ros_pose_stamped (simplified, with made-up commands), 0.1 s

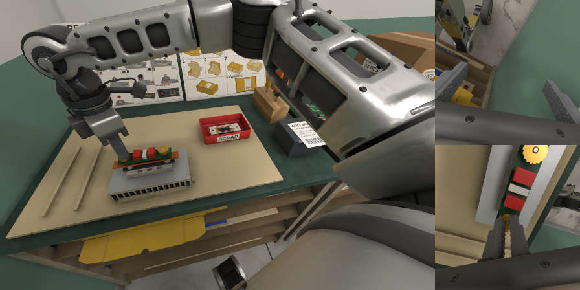R 448 22 130, 0 0 -100, -97 -25 0, 9. L 19 375 246, 0 0 -100, 0 100 0, 110. Base. Head -30 45. Camera 110 -41 409, 61 -36 -70, -51 -86 0
right_pose: {position: {x: 0.4478, y: 0.0216, z: 0.1298}, orientation: {x: -0.790, y: 0.614, z: -0.001, w: 0.002}}
right_gripper: {position: 0.0095}
left_pose: {position: {x: 0.0190, y: 0.3750, z: 0.2458}, orientation: {x: 0.000, y: 1.000, z: 0.000, w: 0.001}}
left_gripper: {position: 0.1100}
base: {forward: 0.0000, left: 0.0000, turn_left: 0.000}
head: {pan: -0.531, tilt: 0.781}

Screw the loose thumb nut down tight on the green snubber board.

right_pose: {position: {x: 0.4478, y: 0.0217, z: 0.1288}, orientation: {x: -0.677, y: 0.736, z: -0.001, w: 0.001}}
right_gripper: {position: 0.0096}
left_pose: {position: {x: 0.0196, y: 0.3750, z: 0.2458}, orientation: {x: 0.000, y: 1.000, z: 0.000, w: 0.000}}
